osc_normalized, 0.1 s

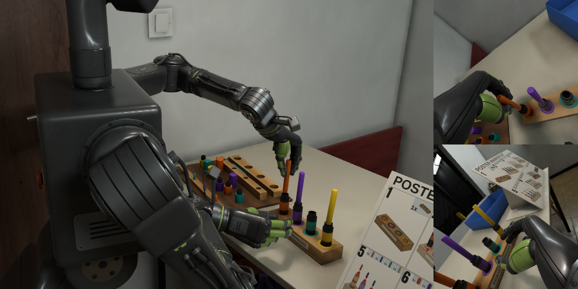R 441 87 846, 92 26 -28, 27 -96 -1, 32, tips 15 23 124, 23 70 126, 6 71 126, -10 40 66, -21 39 60. L 515 196 918, 2 0 -100, -95 -32 -2, 4, tips 15 -38 124, 23 -58 125, 5 -55 124, -10 -42 56, -22 -42 51. Base. Camera -63 -747 1405, 35 87 -36, 93 -37 2

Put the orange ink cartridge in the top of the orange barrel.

[0.000, 0.000, 0.000, 0.000, 0.000, 0.000, 0.33, 0.000, 0.000, 0.000, 0.000, 0.000, 0.000, 0.000, 0.000, 0.000, 0.000, 0.000, 0.000, 0.000, 0.000, 0.000, -0.003, -0.001, -0.004, 0.000, 0.000, 0.000, 1.00, 0.000, 0.000, 0.000, 0.000, 0.000, 0.000, 0.000, 0.000, 0.000, 0.000, 0.000, 0.000, 0.000, 0.000, 0.000, 0.000, 0.000, 0.000]
